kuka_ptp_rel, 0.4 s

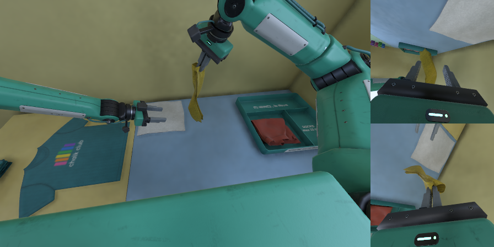R joints 94 40 -65 112 87 -97 122, 564 -129 350, 34 20 -92, 70 59 39, 4. L joints 116 38 -142 118 -115 -16 -157, 528 46 154, 19 -88 -44, 98 21 1, 59. Torso joints 559. Base. Head -8 52. Camera 130 -10 583, 61 -8 -79, -14 -99 0

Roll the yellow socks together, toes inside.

R: PTP_REL {A1 1.79, A2 -2.50, A3 -0.26, A4 4.06, A5 -5.08, A6 -0.75, A7 17.62}
R: GRIP(0.0)
